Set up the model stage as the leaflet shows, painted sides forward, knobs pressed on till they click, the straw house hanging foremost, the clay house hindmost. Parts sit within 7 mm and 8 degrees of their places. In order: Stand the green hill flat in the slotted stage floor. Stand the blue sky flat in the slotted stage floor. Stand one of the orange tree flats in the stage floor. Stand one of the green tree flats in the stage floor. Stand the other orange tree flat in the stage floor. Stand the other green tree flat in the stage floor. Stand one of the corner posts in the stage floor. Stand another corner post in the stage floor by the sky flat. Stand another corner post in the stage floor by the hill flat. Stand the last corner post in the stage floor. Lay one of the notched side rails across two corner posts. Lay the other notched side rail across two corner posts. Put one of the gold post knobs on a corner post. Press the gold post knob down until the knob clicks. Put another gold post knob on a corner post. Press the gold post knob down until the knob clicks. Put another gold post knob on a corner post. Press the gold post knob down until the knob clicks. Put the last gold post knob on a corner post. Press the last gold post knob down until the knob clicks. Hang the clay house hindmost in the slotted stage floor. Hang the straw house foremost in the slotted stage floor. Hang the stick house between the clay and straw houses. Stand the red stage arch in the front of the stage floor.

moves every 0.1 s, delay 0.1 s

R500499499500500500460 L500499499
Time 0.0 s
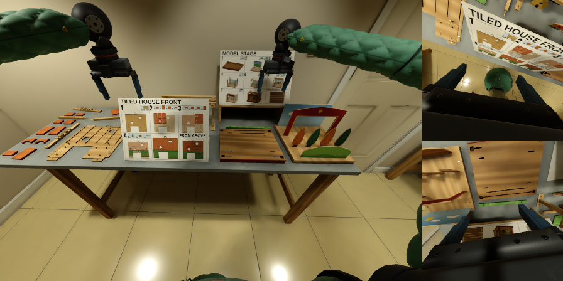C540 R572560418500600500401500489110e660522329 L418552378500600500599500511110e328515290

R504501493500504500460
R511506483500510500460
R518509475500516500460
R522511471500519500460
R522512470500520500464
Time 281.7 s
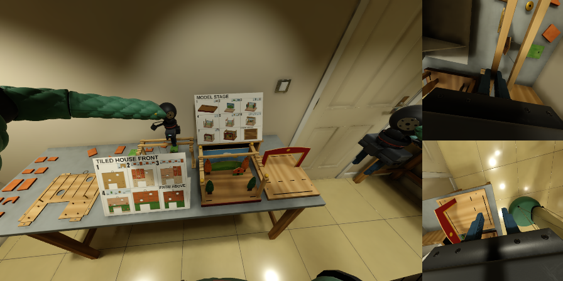C540 R646605339500600500511500401040e696547223 L447635404500600500490500600011e355534329

L500486499
L502473498
L507459495
L512450492e507476501
L516445491
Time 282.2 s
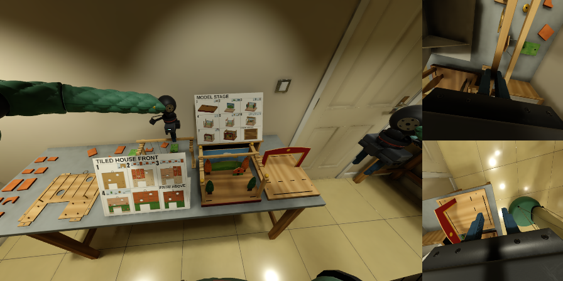C540 R646605339500600500511500401040e697547222 L449623403500600500490500600011e354530327

L516444491
L516444491
L516445491e510476501
L516444491e512473501
L516443490e513473501
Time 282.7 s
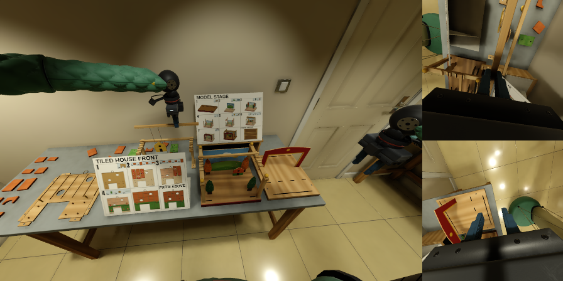C540 R646605339500600500511500401040e696547223 L457595399500600500490500600011e356516326

L517444490e514475502
L518444490e515475502
L521448488
L526450486
L535461482
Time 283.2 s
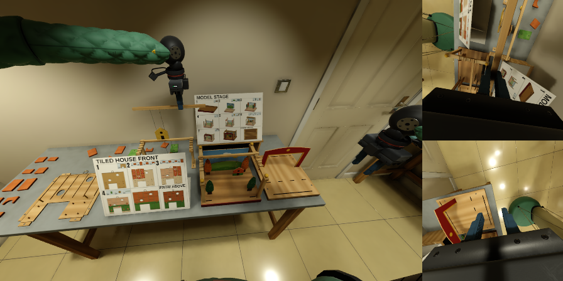C540 R646605339500600500511500401040e696547223 L468567394500600500490500600011e361502324

L543472478e532481513
L548483475e536483515
L550491474e537487517
L550497474500500500500e539491519
L550499474e541492519
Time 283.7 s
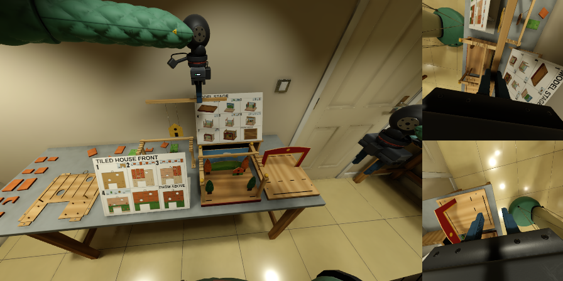C540 R646605340500600500511500401040e696547223 L491557383500600500490500600011e374492329

L549500474e542494518
L551499473e545493517
L551498473e547493516
L551500473e548494515
L549507474
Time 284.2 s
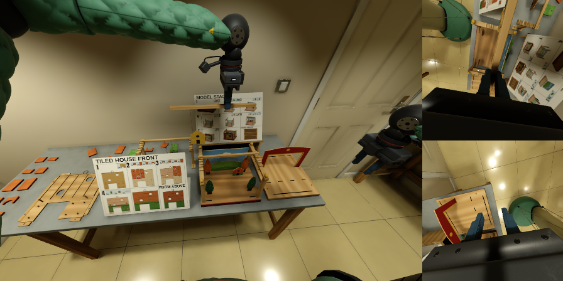C540 R646605339500600500511500401040e696547223 L518557371500600500490500600011e394486337

L546516476
L535532482
L522544488
L510553493e522524517
L502556496e517525515
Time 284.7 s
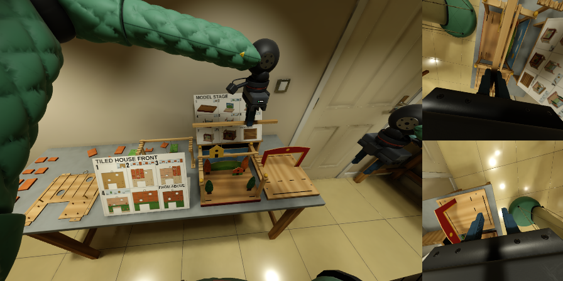C540 R645605340500600500511500401040e695547223 L536573362500600500490500600011e412489344

L498555498
L498557498
L499555499
L499557498e516531514
L499555499
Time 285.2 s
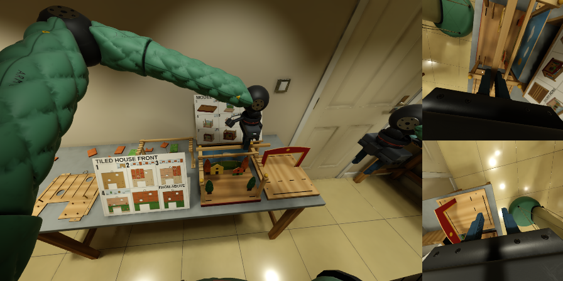C540 R645604339500600500511500401040e696547223 L537602362500600499490501600011e418502351

L499554498
L498547498
L498535499
L499517499
L499505499
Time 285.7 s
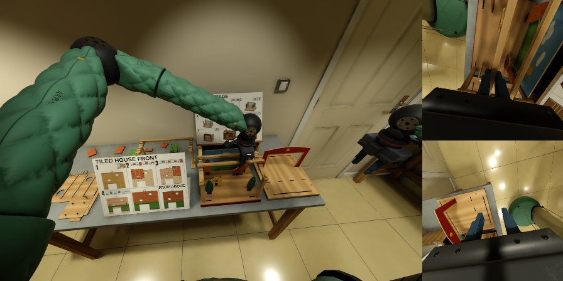C540 R645605339500600500511500401040e695547223 L537626362500600499490501600011e422516356

hold
hold
L499500499
L499502499500499500500
L499503499
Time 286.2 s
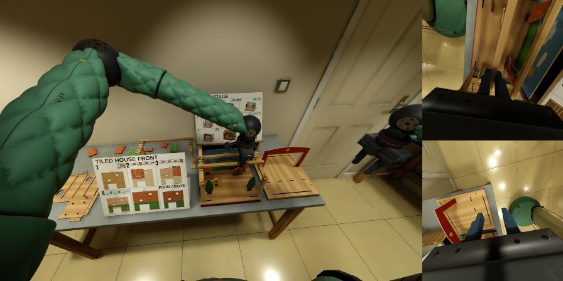C540 R645605339500600500511500401040e695547223 L537627362500600500490500600011e422517356

L500503499
L499502498
L499502498
L499501499501500500500
L499501499
